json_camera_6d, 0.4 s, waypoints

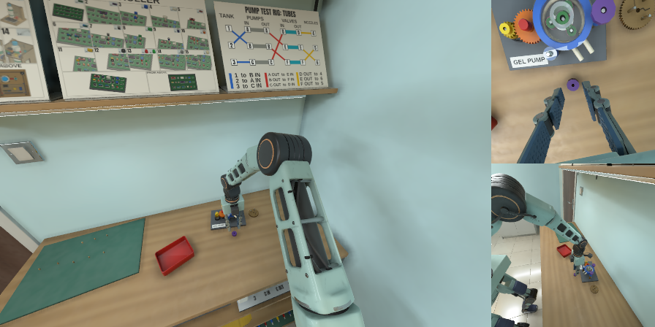R -58 308 812, 0 85 52, 95 -17 27, 35. Base. Camera 1535, 0 -85 -52
{"arm": {"position": [-0.058, 0.308, 0.812], "rotation": [-0.313, -0.494, 0.811, 0.950, -0.166, 0.266], "gripper": 0.035}, "base": [0.000, 0.000, 0.000]}

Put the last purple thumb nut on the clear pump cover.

{"arm": {"position": [-0.057, 0.348, 0.833], "rotation": [-0.365, -0.480, 0.798, 0.931, -0.193, 0.310], "gripper": 0.035}, "base": [0.000, 0.000, 0.000]}
